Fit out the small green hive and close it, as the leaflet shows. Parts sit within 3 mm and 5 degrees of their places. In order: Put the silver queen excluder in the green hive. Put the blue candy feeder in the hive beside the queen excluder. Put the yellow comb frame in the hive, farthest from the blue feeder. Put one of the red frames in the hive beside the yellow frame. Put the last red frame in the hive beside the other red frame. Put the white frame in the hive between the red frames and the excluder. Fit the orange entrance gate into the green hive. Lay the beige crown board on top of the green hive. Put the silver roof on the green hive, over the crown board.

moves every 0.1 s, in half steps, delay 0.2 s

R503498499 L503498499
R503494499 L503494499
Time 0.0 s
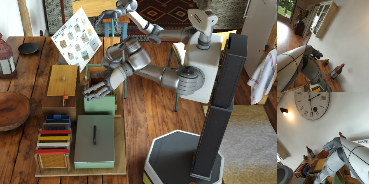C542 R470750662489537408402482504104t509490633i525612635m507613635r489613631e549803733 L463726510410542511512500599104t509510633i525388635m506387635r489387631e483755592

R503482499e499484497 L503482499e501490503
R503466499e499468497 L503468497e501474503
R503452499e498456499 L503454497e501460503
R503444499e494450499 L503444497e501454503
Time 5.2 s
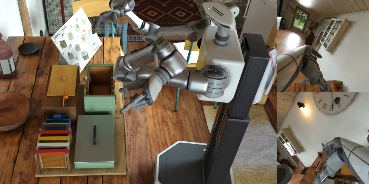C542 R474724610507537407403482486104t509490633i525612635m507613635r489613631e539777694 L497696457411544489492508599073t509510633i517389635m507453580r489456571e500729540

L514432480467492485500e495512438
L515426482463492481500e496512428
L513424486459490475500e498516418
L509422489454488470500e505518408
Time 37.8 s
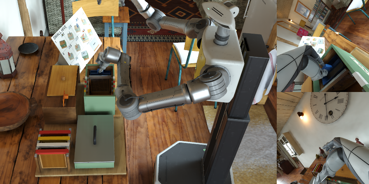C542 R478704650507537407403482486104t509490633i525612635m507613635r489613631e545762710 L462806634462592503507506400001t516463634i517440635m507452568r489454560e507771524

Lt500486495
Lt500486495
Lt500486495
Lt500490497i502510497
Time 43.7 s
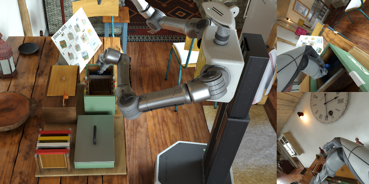C542 R478704650507537407403482486104t509490633i525612635m507613635r489613631e545762710 L462808634463593501507504400000t517461634i518439636m507451568r489453560e507770525

hold
Lt501492498i501507498
Lt500499500i500501500
Lt500501500i500499500
hold
Lt500500499i500499499
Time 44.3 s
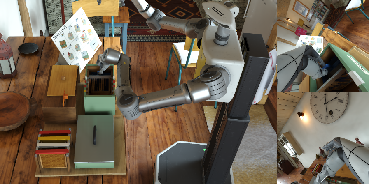C542 R478704650507537407403482486104t509490633i525612635m507613635r489613631e545762710 L462808634463593501507504400002t516462635i518438636m507451568r489453560e507770525

Lt500501500
Lt499504500i499495500m500500501
Lt499506499i499493500m500500502r500502505
L503498499m500502507r500503507
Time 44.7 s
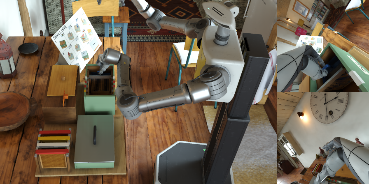C542 R478704650507537407403482486104t509490633i525612635m507613635r489613631e545762710 L462808634463593501507504400005t516464635i518437635m507451568r489453560e507770525

Lt500501500i499497500m500502509r500503507
Lm499500505r500501506
Li498496501m499499504
L503486499i498496501m500500502
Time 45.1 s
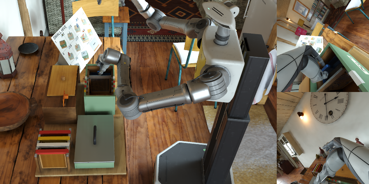C542 R478704649507537407403482486104t509490633i525612635m507613635r489613631e545762710 L462808634463593501507504400010t515469634i517433635m507453576r489457568e507770525

L503466499i498495501m500500502r500500501
L503450499m500500502
L502448496i500501500m500500502
L502462496
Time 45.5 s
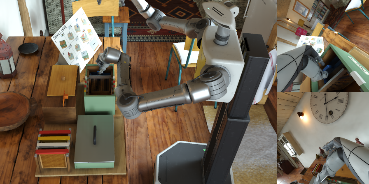C542 R478704650507537407403482486104t509490633i525612635m507613635r489613631e545762710 L462804634463593501507504400012t515469634i516429636m507453578r489456571e505767525

L501480498
L503492499
hold
hold
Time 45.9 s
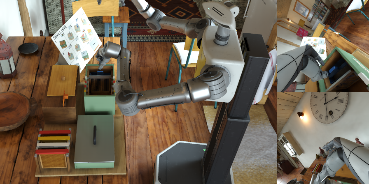C542 R478704650507537407403482486104t509490633i525612635m507613635r489613631e545762710 L462798634463593501507504400011t515469635i516430636m507453580r489456571e504764525

hold
L495476478
L486460454
L476464423499500502500
L472484403
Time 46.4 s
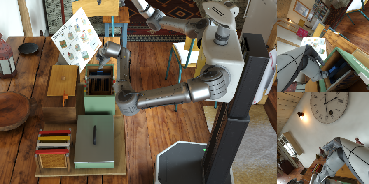C542 R478704650507537407403482486104t509490633i525612635m507613635r489613631e545762710 L461795632463593501507504400011t515469635i516430636m507453580r489456571e504762521

L465494394497500501500
L464498391
L465498394497500501500
L466498392
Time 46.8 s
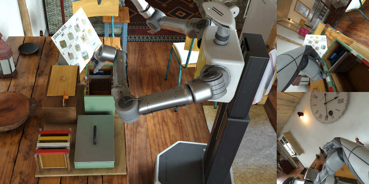C542 R478704649507537407403482486104t509490633i525612635m507613635r489613631e545762710 L455792615462592500507503400011t515469635i516430636m507453580r489456571e504760508

L465498394497500501500
L466498392
L466500392497500501500e521476435
L465498394
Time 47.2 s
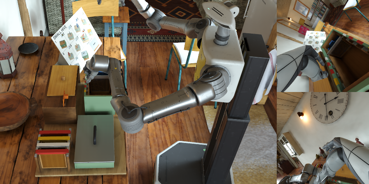C542 R478704650507537407403482486104t509490633i525612635m507613635r489613631e545762710 L447791590461592499507502400011t515469635i516430636m507453580r489456571e510757488

L465498394497500501500
L465498394
L465498394497500501500
L465498394
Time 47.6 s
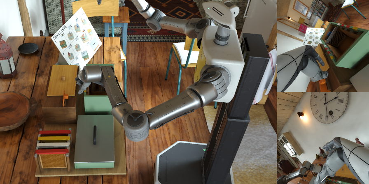C542 R478704650507537407403482486104t509490633i525612635m507613635r489613631e546762710 L440792568460592498506500400011t515469635i516430636m507453580r489456571e515752475

L467498395497500501500
L465498394
L465498394497498501500
L465498394497498501500
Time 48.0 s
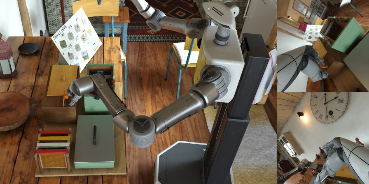C542 R478704649507537407403482486104t509490633i525612635m507613635r489613631e545762710 L432791545459591497506499400011t515469635i516430636m507453580r489456571e520749466

L467498395497500501500
L467500395497500501500
L466506396497500501500e497494501
L467514404e492494507
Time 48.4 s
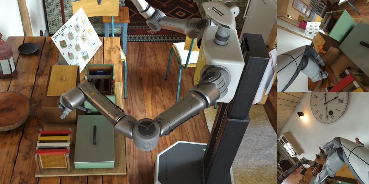C542 R478704649507537407403482486104t509490633i525612635m507613635r489613631e545762710 L424791523459591496506498400011t515469635i516430636m507453580r489456571e523748462

L479532431497500501500
L492546465
L499536488497498501500
L501512498
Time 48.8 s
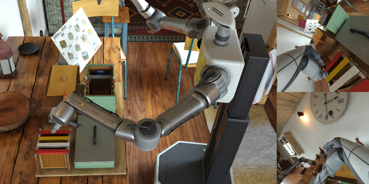C542 R478704649507537407403482486104t509490633i525612635m507613635r489613631e545762710 L419795507459591495506498400011t515469635i516430636m507453580r489456571e523748462

hold
hold
hold
hold
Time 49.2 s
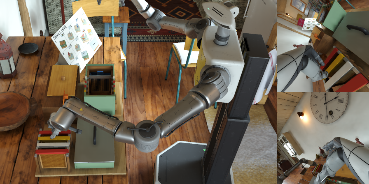C542 R478704649507537407403482486104t509490633i525612635m507613635r489613631e545762710 L418800505458591494507497400011t515469635i516430636m507453580r489456571e523750463

L503498503
hold
L503498503
hold
hold
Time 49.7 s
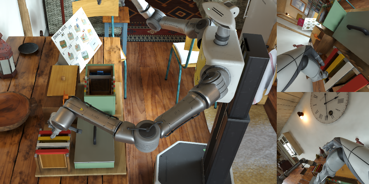C542 R478704649507537407403482486104t509490633i525612635m507613635r489613631e545762710 L418800505458591494507496400011t515469635i516430636m507453580r489456571e523750463

L504512502
L504526502
L502530501
L502524501501502503500
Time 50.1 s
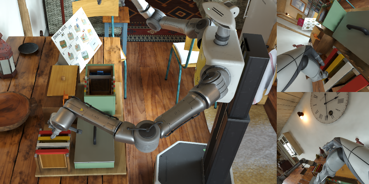C542 R478704649507537407403482486104t509490633i525612635m507613635r489613631e545762710 L418802506458591494507496400011t515469635i516430636m507453580r489456571e523750463

L502522501
L504520500500500500500
L504512500
hold
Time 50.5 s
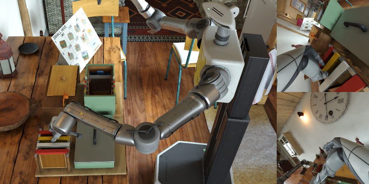C542 R478704649507537407403482486104t509490633i525612635m507613635r489613631e545762710 L418808506458590495506497400011t515469635i516431636m507453580r489456571e523754464

L502500501i500499500
hold
Lt500498500i500502500
Lt501494500i501504500
Li501505500
Lt501494498i501506498
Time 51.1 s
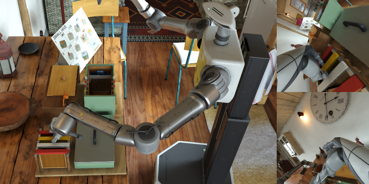C542 R478704649507537407403482486104t509490633i525612635m507613635r489613631e545762710 L418809506458591494506497400009t516468635i517433636m507453580r489456571e523755464

Lt502482493i503518493m500500497r500500498
Lt503470488i505529487r500500497
L503494499t504467486i506531485m500500496r500500497
L503480499t504467486m500500497r500500497
L502460501t504467486i506531485m500500497r500500497
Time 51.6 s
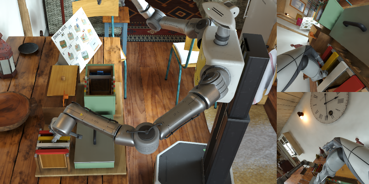C542 R478704649507537407403482486104t509490633i525612635m507613635r489613631e545762710 L418809506458591494506497400005t516465634i517435635m507453578r489456569e523755464

L504434502t503468486m500500497r500500497
L504414502t503468486m500500497r500500497
L502396501t503468486m500500497r500499497e491450500
L504388502t503468486m500500497r500499497e488446503
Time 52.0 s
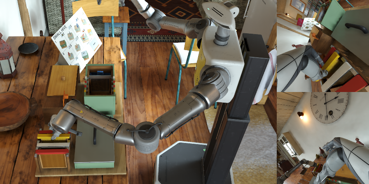C542 R478704649507537407403482485104t509490633i525612635m507613635r489613631e545762710 L418800506458591494506497400005t516465634i517435635m507452573r489456565e523749463

L504386502t503468486m500500497e491446505
L505390502t503468486m500500497r500499498e487450509
L508404510t503468486m500499498e489458510
L514426522t503468486r499498499e492466507
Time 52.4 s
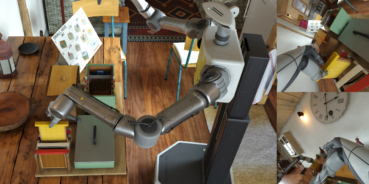C542 R478704649507537407403482486104t509490633i525612635m507613635r489613631e545762710 L418780506458590494506497400005t516464634i517435635m507452570r489455562e522741462

L525458538t503468486e499486502
L533482553t503468486e501496498
L543498568t503468486
L551498581t503468486
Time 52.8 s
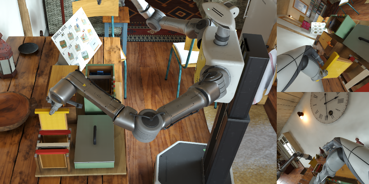C542 R478704649507537407403482485104t509490633i525612635m507613635r489613631e545762710 L422765512458591494506496400005t516464634i517435635m507451568r489453560e523734461

L558498590t503468486
L560500596t503468486
L560498596t503468486
L560498596t503468486
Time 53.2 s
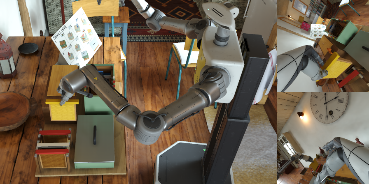C542 R478704649507537407403482485104t509490633i525612635m507613635r489613631e545762710 L430765526458590494507496400005t516464634i517435635m507451568r488453560e524734460

L560498596t503468486
L560498596t503468486
L560500596t503468486
L559500593t503468486e471504539
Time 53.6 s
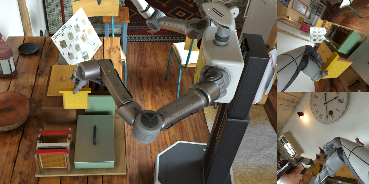C542 R478704649507537407403482485104t509490633i525612635m507613635r489613631e545763710 L443765549458590494507496400005t516464634i517435635m507451568r488453560e520736464

L559500593t503468486
L559502593t503468486
L555520587t503468486
L547532574t503468486
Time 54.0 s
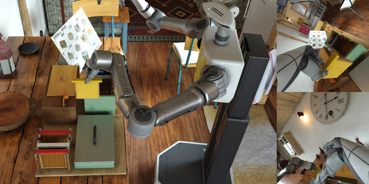C542 R478703649507537407403482485104t509490633i525612635m507613635r489613631e545762710 L454766566458590494507496400005t516464634i517435635m507451568r488453560e516736470

L539526560t503468486
L531510543t503468486
L521500527t503468486
L512498512t503468486
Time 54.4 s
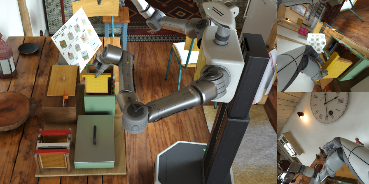C542 R478704650507537407403482486104t509490633i525612635m507613635r489613631e545762710 L463771583458591494507496400005t516464634i517435635m507451568r488453560e511741479

L506498505t503468486
Lt503468486
Lt503468486
Lt503468486
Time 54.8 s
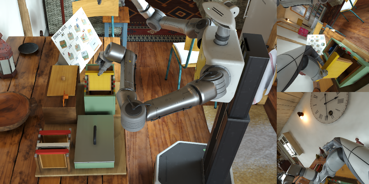C542 R478704650507537407403482486104t509490633i525612635m507613635r489613631e545762710 L466771587458590494507496400005t516464634i517435635m507451568r488453560e509742483

Lt503468486
L503496497t503468486
Lt503468486
Lt503468486
Lt503468486
L502496496t503468486
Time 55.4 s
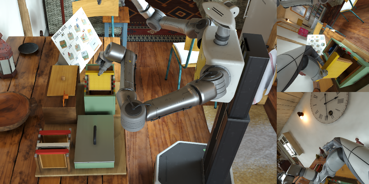C542 R478704650507537407403482486104t509490633i525612635m507613635r489613631e545762710 L466771587458590494507497400005t516464634i517435635m507451568r488453560e509742482

Lt503468486
Lt503468486
L503498497t503468486
Lt503468486
L502510496501500498500t503468486
L501532498503500499500t503468486
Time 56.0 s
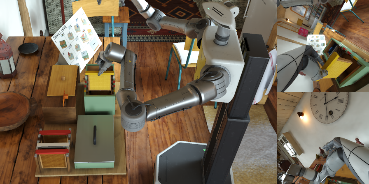C542 R478704650507537407403482486104t509490633i525612635m507613635r489613631e545762710 L466771587458590494507497400005t516464634i517435635m507451568r488453560e509742482

L501558498501500498500t503468486
L501576498494500499500t503468486
L502584501489500499500t503468486
L501588503487500499500t503468486
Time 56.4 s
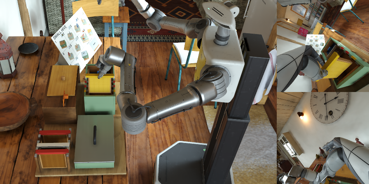C542 R478704650507537407403482486104t509490633i525612635m507613635r489613631e545762710 L465780587459591494506497400005t516464634i517435635m507451568r488453560e510749482

L504580502489500499500t503468486
L503560499491500500500t503468486
L503542499t503468486
L503528499t503468486
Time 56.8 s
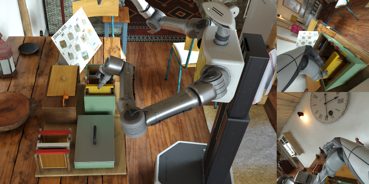C542 R478704650507537407403482486104t509490633i525612635m507613635r489613631e545762710 L465798587460591487506488401005t516464634i517435635m507451568r488453560e510757486

L503522499t503468486
L503522497t503468486
L503516497t503468486
L503506499t503468486
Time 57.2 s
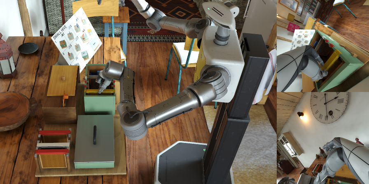C542 R478704650507537407403482486104t509490633i525612635m507613635r489613631e545762710 L465805587460590485506487401005t516464634i517435635m507451568r488453560e511761486

L503500499t502468486i506532484
Lt502468486
Lt503468486
Lt501483495i502517494
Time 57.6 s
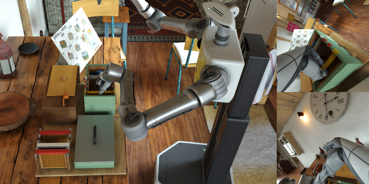C542 R478704650507537407403482486104t509490633i525612635m507613635r489613631e545762710 L465806587460590485506487401005t516464634i517435635m507451568r488453560e511762486

L502496496t500501500i499500500
hold
L501494498i500499500
L503494499t500500499
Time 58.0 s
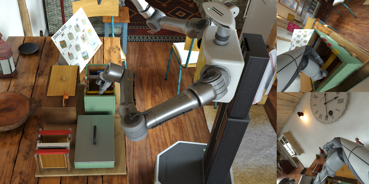C542 R478704650507537407403482486104t509490633i525612635m507613635r489613631e545762710 L465806587460590485506487401008t516466634i517433636m507451568r488453560e512761486

L503494497i500499500
L502478496t500502500i500498500
L499446493
L487430476t500502500m500501502r500501502
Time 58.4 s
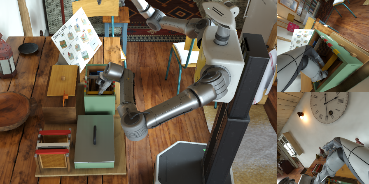C542 R478704650507537407403482486104t509490633i525612635m507613635r489613631e545762710 L465806587460590485506487401009t516466634i517432636m507451568r488453560e511761486

L468434446502500501500m500499504r500502505
L449456419504500500500m500501507r500501506
L440478404507500499500t500500501m500501504r501501506
L436494400509500500500m499503505r501501505e532480440
